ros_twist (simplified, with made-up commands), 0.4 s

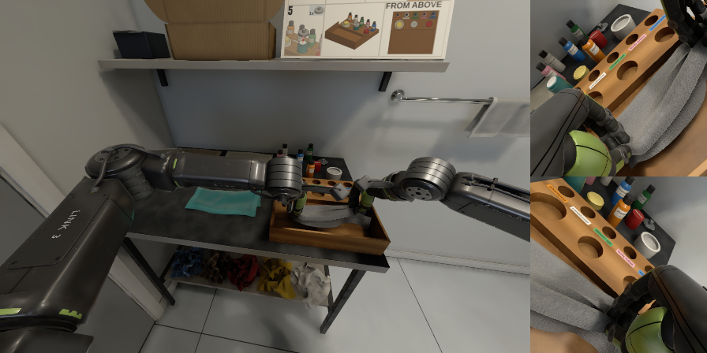R 516 -204 57, 2 4 -100, 98 19 3, 1, tips 17 42 122, 21 59 125, 4 57 125, -13 53 122, -28 55 109. L 478 -32 61, 1 -5 -100, -98 21 -2, 0, tips 16 -43 122, 20 -59 126, 4 -56 124, -12 -51 122, -28 -53 109. Base. Head 8 35. Camera 109 11 444, 81 11 -58, 14 -99 0

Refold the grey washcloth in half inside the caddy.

right_twist: {linear: {x: 0.000, y: 0.001, z: 0.001}, angular: {x: 0.00, y: 0.00, z: 0.00}}
right_gripper: {position: 0.000}
right_thumb: {thumb_x: 0.000, thumb_y: 0.013, thumb_z: -0.005}
right_index: {index_x: -0.001, index_y: -0.009, index_z: -0.001}
right_middle: {middle_x: -0.001, middle_y: -0.006, middle_z: -0.001}
right_ring: {ring_x: 0.000, ring_y: -0.004, ring_z: 0.000}
right_little: {little_x: 0.000, little_y: -0.003, little_z: 0.000}
left_twist: {linear: {x: 0.002, y: 0.001, z: 0.001}, angular: {x: 0.00, y: 0.00, z: 0.00}}
left_gripper: {position: 0.000}
left_thumb: {thumb_x: 0.000, thumb_y: -0.004, thumb_z: -0.003}
left_index: {index_x: 0.000, index_y: 0.003, index_z: -0.001}
left_middle: {middle_x: 0.000, middle_y: 0.000, middle_z: 0.000}
left_ring: {ring_x: 0.000, ring_y: 0.002, ring_z: 0.000}
left_little: {little_x: 0.000, little_y: 0.004, little_z: 0.000}
cmd_vel: {linear: {x: 0.000, y: 0.000}, angular: {z: 0.000}}
head: {pan: 0.00, tilt: 0.00}
